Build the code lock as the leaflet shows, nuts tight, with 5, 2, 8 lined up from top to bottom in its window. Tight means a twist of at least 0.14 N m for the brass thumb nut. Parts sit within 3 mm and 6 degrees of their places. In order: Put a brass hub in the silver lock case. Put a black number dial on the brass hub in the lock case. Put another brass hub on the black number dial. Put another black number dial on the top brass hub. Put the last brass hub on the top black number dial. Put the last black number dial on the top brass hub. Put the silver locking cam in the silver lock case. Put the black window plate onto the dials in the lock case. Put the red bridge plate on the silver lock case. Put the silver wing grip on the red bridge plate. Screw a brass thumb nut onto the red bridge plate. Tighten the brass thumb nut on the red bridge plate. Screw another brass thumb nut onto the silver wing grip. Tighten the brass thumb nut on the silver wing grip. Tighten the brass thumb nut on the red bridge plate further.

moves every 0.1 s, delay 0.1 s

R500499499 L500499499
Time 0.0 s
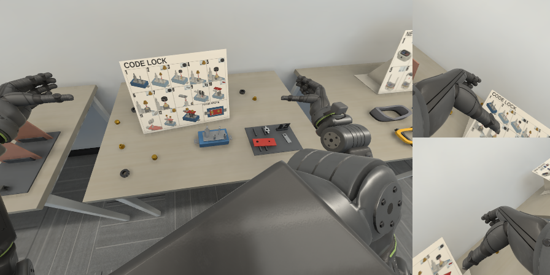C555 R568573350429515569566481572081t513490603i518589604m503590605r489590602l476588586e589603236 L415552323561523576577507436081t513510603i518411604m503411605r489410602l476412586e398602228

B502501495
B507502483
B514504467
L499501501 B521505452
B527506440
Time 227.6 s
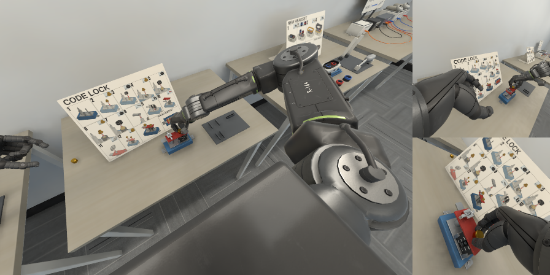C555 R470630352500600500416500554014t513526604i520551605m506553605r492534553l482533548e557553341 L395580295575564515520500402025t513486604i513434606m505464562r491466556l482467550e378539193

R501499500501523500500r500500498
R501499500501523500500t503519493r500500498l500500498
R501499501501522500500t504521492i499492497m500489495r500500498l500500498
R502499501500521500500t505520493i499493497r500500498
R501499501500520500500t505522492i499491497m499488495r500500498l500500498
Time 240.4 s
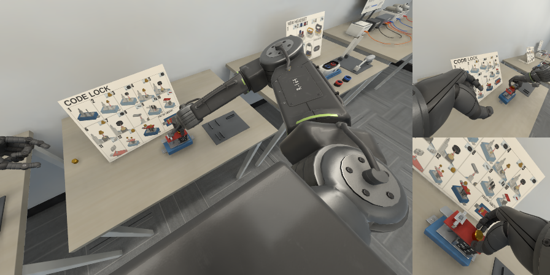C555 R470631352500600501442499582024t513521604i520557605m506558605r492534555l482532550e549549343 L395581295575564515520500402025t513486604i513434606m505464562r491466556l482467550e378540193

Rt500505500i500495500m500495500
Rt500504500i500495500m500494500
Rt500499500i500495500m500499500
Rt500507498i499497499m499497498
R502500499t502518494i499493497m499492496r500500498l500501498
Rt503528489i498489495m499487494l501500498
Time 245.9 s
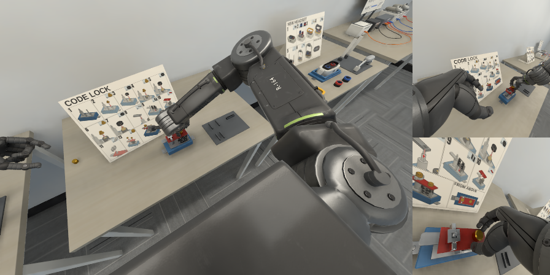C555 R470632352501600500508500600030t512518604i520560605m505561605r492534555l482532549e530546342 L395581295575564515520500402025t513486604i513434606m505464562r491466556l482467550e379540193

R501499499500483500500t501501500i500498500m500498500r499500500l500500501
R501499499500477500500t501505500i500497500m500497500l500501500
R501499499500472500500t501513497i499494499m500494498r500500498l500500498
R501500499500470501500t500501500i500499500m500499500r501500500l501500500e526503502
R501500499500470501500t499496501i500502501m500502501r500500501l500500501e531511502
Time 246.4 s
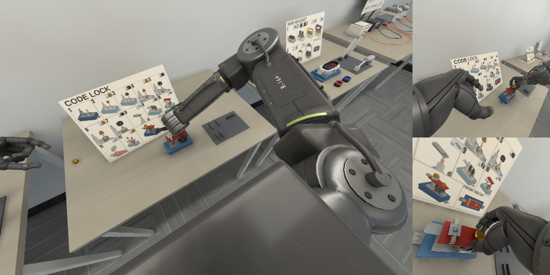C555 R470632352501600500481500598018t513525603i520555604m505555604r492534554l482533549e537545343 L395581295575564515520500402025t513486604i513434606m505464562r491466556l482467550e379540193

R501500500500472501500t499494502e534517502
R502499500500478500500t499496501
R502499500500484500500t500499500i500501500e520511500
R502499500500491501500
hold
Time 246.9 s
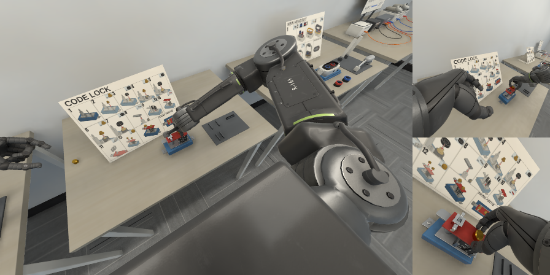C555 R470632352501600500450500587026t513520604i520559606m505559605r491534556l482533550e546550343 L395581295575564515520500402025t513486604i513434606m505464562r491466556l482467550e378540193

hold
hold
R500500499500500500500
hold
hold
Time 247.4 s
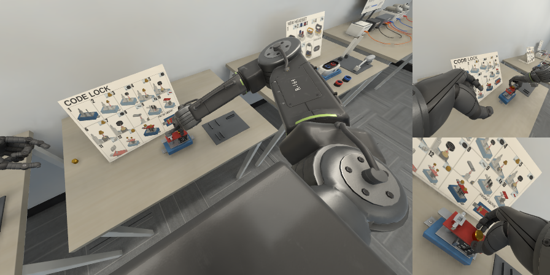C555 R470631352500600500448500586026t513520604i520559606m505559605r491534556l482533550e547550343 L395581295575564515520500402025t513486604i513434606m505464562r491466556l482467550e378540193

Rt500505500i500494500m500495500
hold
Ri500494500m500495500
Rt500504500i500498499m500495500
Rt500505499i499495499m500497499r500500499
Rt501515495i499490497m499493496r500500498l501500498
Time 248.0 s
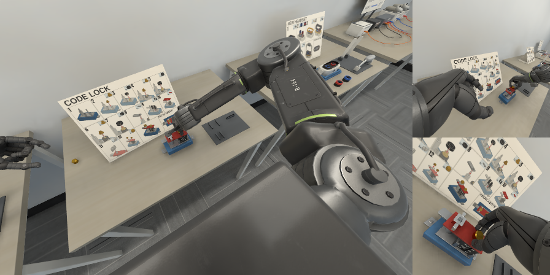C555 R469631352500600500448500586018t513524605i520554606m506554606r491534556l482533550e547550343 L395581295575564515520500402025t513486604i513434606m505464562r491466556l482467550e378540193

Rt503524490i498487496m499488494r500500497
Rt503526489i498487495m499486493
Rm500486494r500500498l501500498
Ri498488495r500500498
Rr500500498l500500498
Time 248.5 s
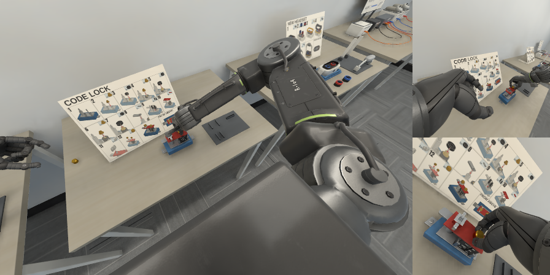C555 R469632352500600500448500586013t513526604i520550605m506553605r492533552l483533547e547550343 L395581295575564515520500402025t513486604i513434606m505464562r491466556l482467550e378540193

R502499500t502522491i498490496m498487494r500500498l500500498
Rt501517494i499492498m498490496r500500498
Rr500500498l500500498
R502499500500501500500t502521491i499490496m500488495r500500498
R501499500500505500500r500501498l500501498
R501499500500510500500t502522491i498489496
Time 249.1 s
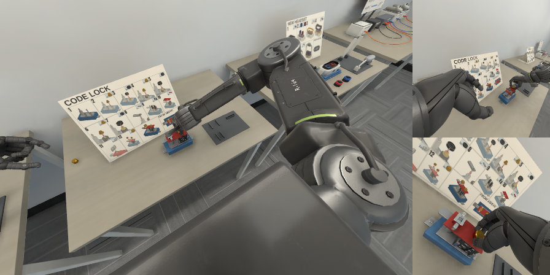C555 R470632352500600500449500586013t513526604i520550605m505553605r492533549l482533544e547550343 L395581295575564515520500402025t513486604i513434606m505464562r491466556l482467550e379540193

R501499500500513500500t502523491m500488495r500501499
R501499500500515500500
R501499500500515500500
R501499500500515500500t504525490i497489496m499487495r500501499l500501499
R502499500500514500500m499487494
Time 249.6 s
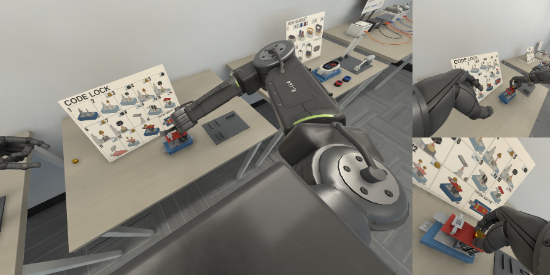C555 R470632352500600500465500594013t511526604i521549605m506553605r492534548l482534543e544552343 L395581295575564515520500402025t513486604i513434606m505464562r491466556l482467550e379540193

R502499500500514500500t506526489i497489495
R502499500500514500500m499486493r500501499e488499500
R502499500500515500500e485494500
R502499500500515500500e481489500
R503499500500515500500t509526489e480489499
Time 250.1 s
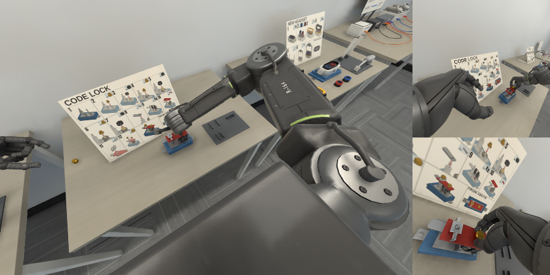C555 R470632352500600500484500599012t508526604i520548604m505553605r492536547l482535542e539552343 L395581295575564515520500402025t513486604i513434606m505464562r491466556l482467550e379540193

R503499500500514500500e479486498
R503499500500514500500t512526489e478486497
R503499500500513499500 Le500498501
R503499500500511499500
R503499500500508499500t513526489e489494498
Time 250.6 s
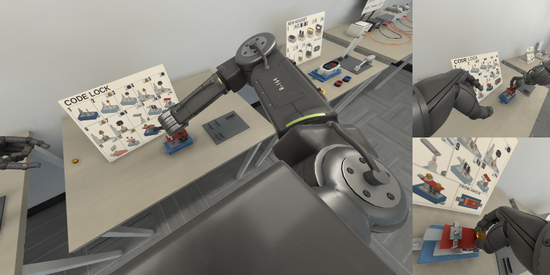C555 R469631352500600500503500600012t508526603i520548604m505554605r492536547l482535542e531546342 L395580295575564515520500402025t513486604i513434606m505464562r491466556l482467550e379539193

hold
Rt505525489i498489496m499483493
R505499500500501500500
Rt494514493m500486494
Rt494512495i497489496m501487494
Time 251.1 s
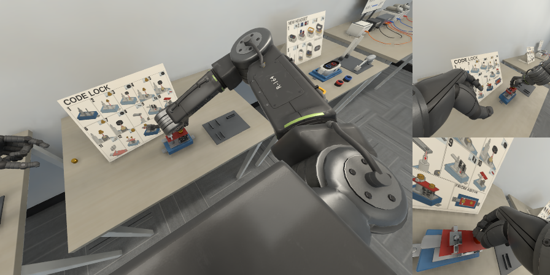C555 R470631352500600501508499600000t523541599i520546604m503550605r492536547l482535542e530545341 L396580295575564515519500402025t513486604i513434606m505464562r491466556l482467550e379539192

R504499496t494509496i497491496m501489494r500500501l500500501
Rt492497501i499500499m501498498r500498502
Rt492482505i501510501m501507500r500499504l501498504
Rt491477505i501513501m501510500r500499505l501498506
Rt489473505m500510500
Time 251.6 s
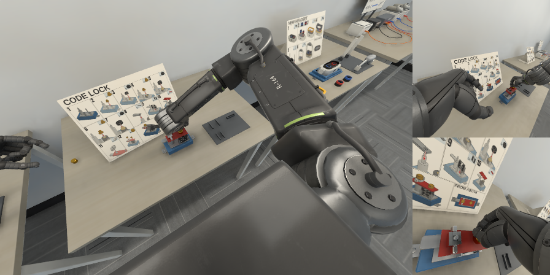C555 R469631352500600501509499600001t523539600i520552605m505554605r492534549l482534545e530545341 L395580294575564515520500402025t513486604i513434606m505464562r491466556l482467550e379539192

Rt488474503
Rt492489500m500502500r500500502
Rt498500500l500500501
Rt501505500r500500502
Rt502506500
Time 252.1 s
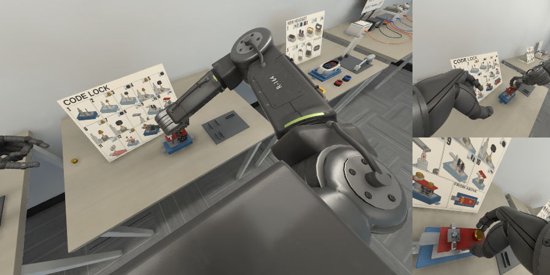C555 R470631352500600500508500600035t511513604i520560605m505561605r492534554l482533549e529545342 L395580295575564515519500402025t513486604i513434606m505464562r491466556l482467550e379539193

hold
Rr500500501
Rt502504500
Rt501502500
R501499500
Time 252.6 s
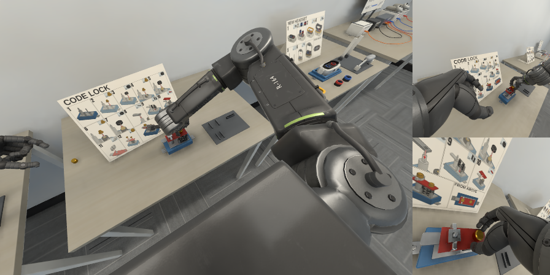C555 R470631352500600500508500600030t513518604i520560605m505561605r492534555l482533550e529545342 L395580295575564515520500402025t513486604i513434606m505464562r491466556l482467550e379539193

R501492500t500499500e497491499
R502486500e497480498
R502481499e499478498
R501482499e499483498
R501487499
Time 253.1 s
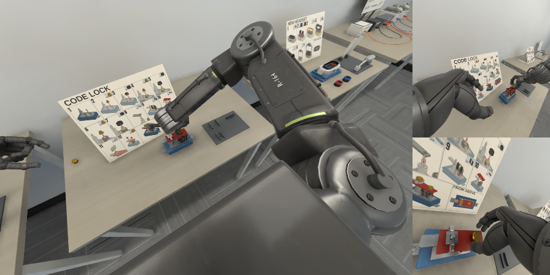C555 R470627352500600500508500600030t513518604i520560605m505561605r492534555l482533550e529540341 L395581295575564515520500402025t513486604i513434606m505464562r491466556l482467550e379539193

R501493500
hold
hold
hold
hold
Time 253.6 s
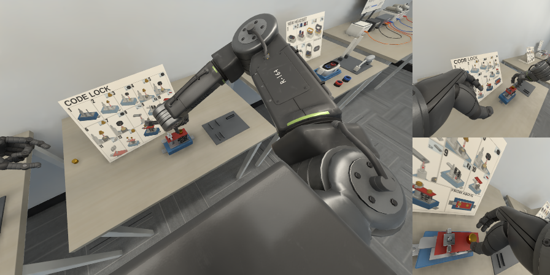C555 R470625352500600500508500600031t513518604i520560605m505561605r492534555l482533550e529539341 L395581295575564515520500402025t513486604i513434606m505464562r491466556l482467550e379539193

Rt500497501i499505501m500496499
Rt500489502i497514502m499484489
Rt500479500i495522500m499478475
Rt500476498i494522497m500480466
Rt500482497i495515496m501490472
hold
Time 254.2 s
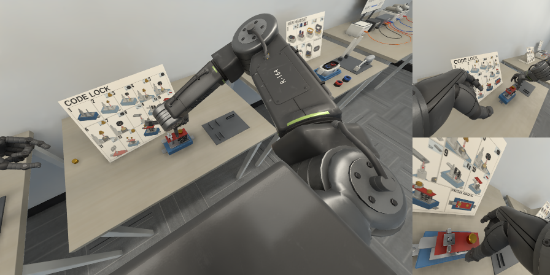C555 R470625352500600500508500600055t512493604i514586605m505536571r492534555l482533550e529539341 L395581295575564515520500402025t513486604i513434606m505464562r491466556l482467550e379539193

Ri499503499m500499494
Rm500500496
Rt500505501i500496501m500501497
R501499499499497502500t500511501i500486502
R500499498499494505500t500516501i500484502
